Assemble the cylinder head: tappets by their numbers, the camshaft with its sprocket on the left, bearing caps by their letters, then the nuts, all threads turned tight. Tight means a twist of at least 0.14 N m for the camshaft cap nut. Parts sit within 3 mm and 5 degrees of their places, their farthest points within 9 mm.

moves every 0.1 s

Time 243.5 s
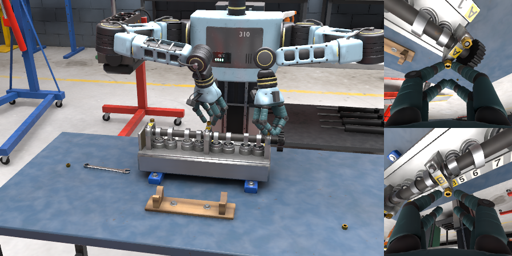C524 R515630561518595524422500563020t519482631i519518631m481519631r481482631e434568576 L559631534512595473591500541008t519512631i519488630m481493628r481505628e628569547

R501500501499508500500 L503499503500473500500t500499500i500499500m500501500r500501500
R501500500500519500500i500496500m500495500r500505500 L504499504501454500500t500502500i500498500m500498500r500502500
R502500498500531500500t500504500i500496500m500496500r500504500 L505499506501440500500t500504500i500496500m500496500r500504500
R502500496500546500500t500502500i500496499m500496499r500504499e488494512 L504499508500430500500t500505500i500496500m500495500r500504500e482502492
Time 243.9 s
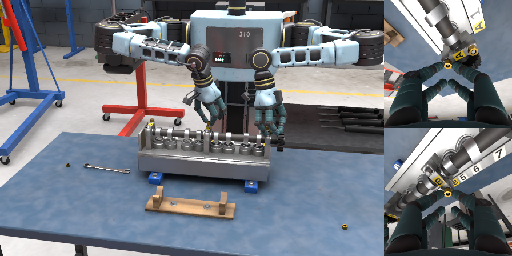C524 R515630560522596520433500574012t518486631i519514631m481514631r481487631e433568578 L561631535521596480569500573013t519514631i519485631m481491629r481508629e625570545

R503499495500559500500t500505498i500492497m500491497r500509497e487491514 L503498509500426499500
R502499494500569500500t500507497i500488495m500488495r500512495e487489515 L502498510500424499500i500500499m500497501r500504501
R502499493500573500500e492488511 L500499510500424499500t500501500i500500501m500496501r500506501
R500499493500575499500t500508497i500488495m500493497r500507497e496487508 L499499510500424499500t500501500m500495502r500506502
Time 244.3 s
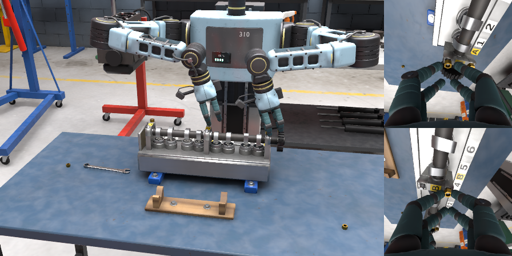C524 R516630558529596502495500600009t518487630i519513630m481506629r481494629e429565582 L561630538529596502495500600019t519518631i519483630m481487629r481512629e621570543

R498499493500575499500 L497500509500424500500i500499501r500506502
R496499493500575499500 L495499508500424500500m500496501r500504501
R495499494500575500500i500488495 L494499507500424500500
R494499495500576500500e519487484 L493499506500424500500
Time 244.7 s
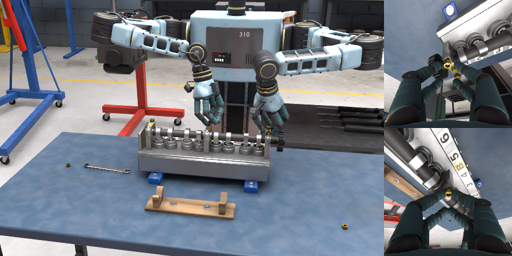C524 R514630555519596478575500566009t518488630i519513630m481506629r481494629e430561582 L560630541516596525417500556020t519518631i519482631m481482631r481518631e624573544

R493499497499576500500 L492500504500424500500
R492499498499576500500 L491500501500424500500e525501514
R492499500499576500500 L491500500501424500500e526500516
R492499501499576500500 L492499498501424500500e527498518
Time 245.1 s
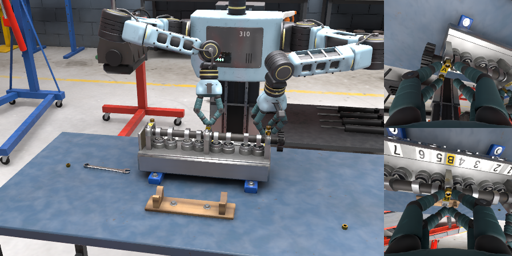C524 R512630554500596471600500500009t519488630i519513630m481506629r481494629e438558575 L557630541496596529401500487020t519518631i519482631m481482631r481518631e632573548

R492499503499576500500 L493499497501424500500e526498519
R493499505500576500500 L493499495500424500500e525499519
R493499506500576500500 L494499494501424500500e522498518
R495499508500575500500 L496500493500424501500e519497517
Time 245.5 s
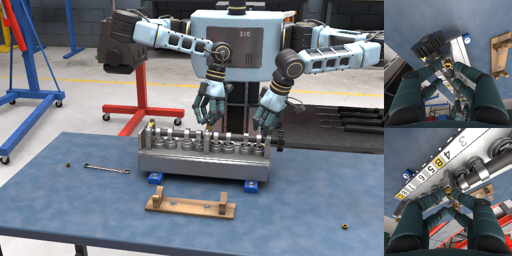C524 R509630555477596482560500420009t519488630i519512630m481506629r481494629e447558570 L554630539475596514452500413020t519518631i519482631m481482631r481518631e640573554

R496499509500575500500e515504492 L497499493500424501500
R498499509500575500500e509503495 L499499493500424501500
R499499509500576500500e504503497 L500499493501424501500
R501499509500576500500e497504500 L502500493501424501500
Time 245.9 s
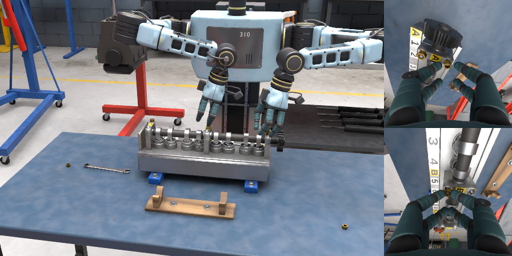C524 R508630558471596505483500401009t519487630i519512630m481506629r481494629e451559567 L554630536472596491531500405020t519518631i519482631m481482631r481518631e643571558

R502499509500576500500e493505502 L503501494500426501500
R504499508500576500500e488504505 L503501495500435500500
R505499507500574500500e485503507 L503500497500448500500
R505499506500564500500 L502500499500467500500
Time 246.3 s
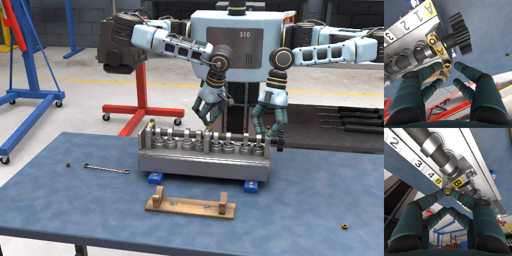C524 R510630561483595524417499444009t518487630i519512630m481506629r481494629e448560568 L555631534484596475584500446020t519518631i519482631m481482631r481518631e640570555

R505499504500551500500 L501499500499482500500
R503499503500533499500
R502499502500518499500
L499500502500500500500
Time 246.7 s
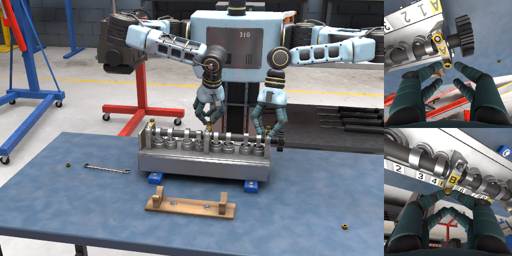C524 R511630562493595529403500478009t518488630i519512630m481506629r481494629e445561570 L556631533487595473589500455020t519518631i519482631m481482631r481518631e639570553

hold
hold
L500499501
L500499501
hold
hold
R499498502
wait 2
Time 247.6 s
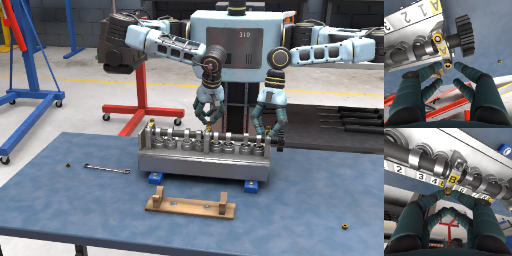C524 R511630562494595529402500479009t519488630i519512630m481506629r481494629e444561571 L556631533486595473589500454020t519518631i519482631m481482631r481518631e639570554

hold
R498498501500488500500t500504499i500494498m500497499r500503499 L499499502500503500500t500495500i500506500m500504500r500496500
R497498501500473500500t499500500i500499500m500501500r500501500 L499500502500508500500
R495498499500454500500t500498500i500502500m500502500r500498500 L498500503500519500500t500495500m500504500r500496500
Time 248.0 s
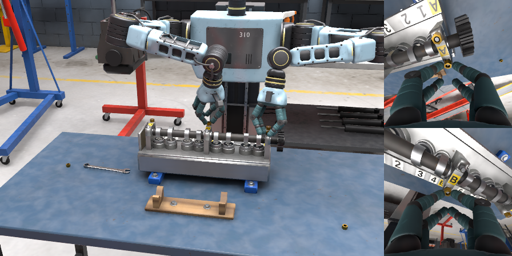C524 R511630562489595528407500464010t518487631i519513631m481507629r481493629e445561570 L555631534485595474587500450012t519514631i519486631m481485631r481515631e639570554

R494498498500440500500t500496500i500504500m500504500r500496500e516497492 L497500504500530500500t500496500i500503500m500504500r500496500
R494498495500430500500t500496500i500504500m500504500r500495500e515495493 L496500505500546500500t500498499i500505498m500503499r500497499
R495498494500426500500i500503500m500503500e513494495 L496499506500560500500t500495497i500510496m500507497r500493497
R496499493500424500500m500505501r500494501e509496497 L496499508500569500500t500492496i500514494m500510495r500490495
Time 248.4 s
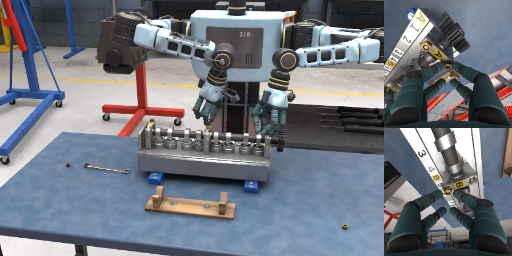C524 R508630560474596513456500410018t518483631i519517631m481511629r481489629e450560568 L554631535475596485553500415009t519513630i519487631m481490629r481510629e642571556

R497499493500424500500i500501500m500506501r500494501e503496500 L497499509499573501500i500513494
R499499492499424500500t500499500i500501500r500494501e498496502 L498499509499575501500i500514494m500507497r500493497
R501499493499424500500i500501500m500505501r500496501e492496505 L500499509499575501500r500496499
R503500493499424500500i500501500m500503501r500497501e489498507 L502499509500576500500m500504499
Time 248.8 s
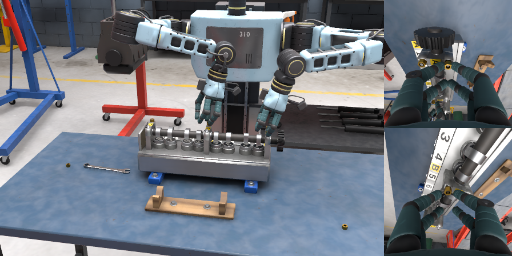C524 R508629556473596489536500407020t518482631i519518631m481517630r481483630e450558568 L554631538471596507475500403008t519512630i519488631m481494627r481507628e643572557

R504500494500424501500e483498510 L503499509500576500500
R506500495500424501500e477498513 L505499508500576500500
R507499496500425501500e474502515 L506499507500576501500
R508499498500424500500e470503519 L507498505500575501500
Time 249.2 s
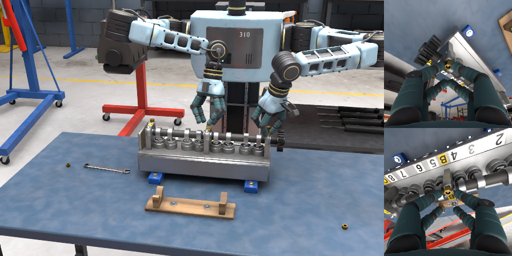C524 R511630554489596473593500463020t518482631i519518631m481518631r481482631e444558572 L556631541486595526412500452008t519512630i519488631m481494628r481506628e637572552

R508499500500424500500e469506521 L508499504500575500500
R508500502500424500500e467507523 L508499502500575500500
R508499503499424500500e470507523 L508499500500576500500
R507499505499424500500 L508499498500576500500
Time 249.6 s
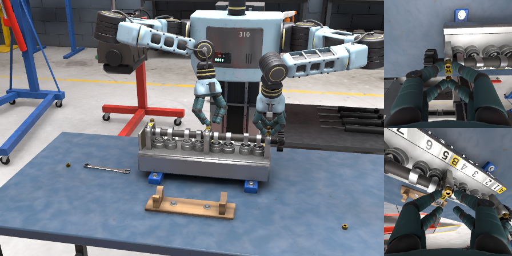C524 R514630554513596474590500543021t518482631i519518631m481518631r481482631e434560578 L559631541509595529405500531008t519512630i519488631m481494628r481506628e628572546

R507499506499424499500 L507498497500576500500
R506499508500424499500 L506499496499575500500
R504500508500424499500 L505499494499575500500
R503500509500424500500e497512499 L503499493500575500500
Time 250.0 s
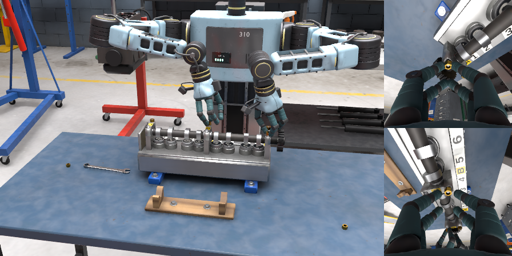C524 R516630556528596492530499595021t518482631i519518631m481518631r481482631e429563583 L561631539527596512458500591008t519512630i519488631m481494628r481506628e622572543

R501500510499423499500e505512493 L502498493500575500500
R500500510499423499500e510510488 L500498493500575500500
R498501510500425499500e512511485 L499499493500575500500
R497500508500435499500e515509484 L497499493500575500500
